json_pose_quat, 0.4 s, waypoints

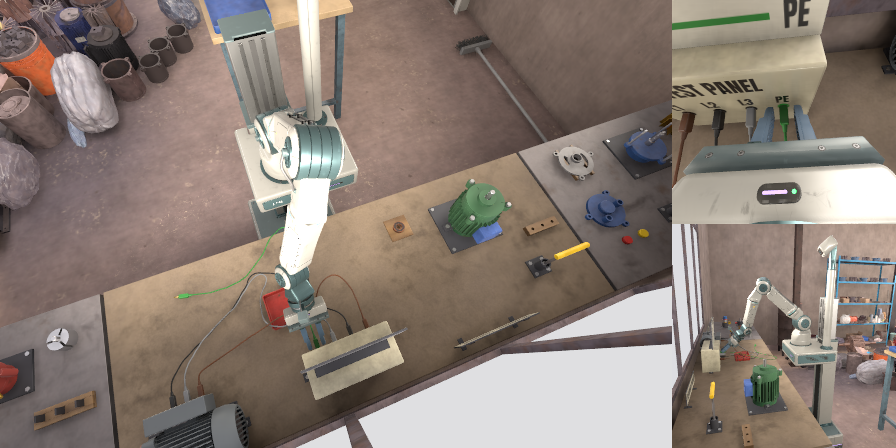R 621 -90 83, 75 0 -66, 0 -100 1, 28. Base. Camera 689 -75 1044, -37 16 -92, 35 94 2
{"arm": {"position": [0.621, -0.090, 0.083], "rotation": [0.002, 0.910, 0.003, 0.414], "gripper": 0.028}, "base": [0.000, 0.000, 0.000]}

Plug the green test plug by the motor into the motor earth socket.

{"arm": {"position": [0.583, -0.120, 0.120], "rotation": [0.045, 0.906, -0.092, 0.412]}}
